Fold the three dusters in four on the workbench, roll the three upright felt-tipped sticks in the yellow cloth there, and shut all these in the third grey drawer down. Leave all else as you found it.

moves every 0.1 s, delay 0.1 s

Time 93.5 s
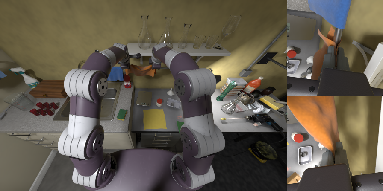C548 R521596406500576564500436576007e536547301 L471596406500577564500436577007e459546300 E500548

R500497497 L500496497
R500498498
hold
hold
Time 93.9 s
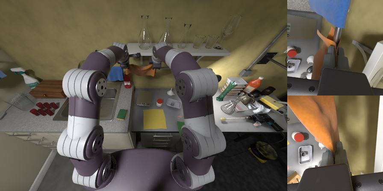C548 R521594405500577564500436577007e536546300 L471594405500577564500436577007e459546300 E500548

hold
hold
R500498498 L500499498
hold
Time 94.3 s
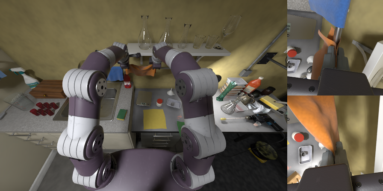C548 R521594405500577564500436577007e536546300 L471594405500577564500436577007e459546300 E500548

hold
R500499498 L500499498
hold
hold
hold
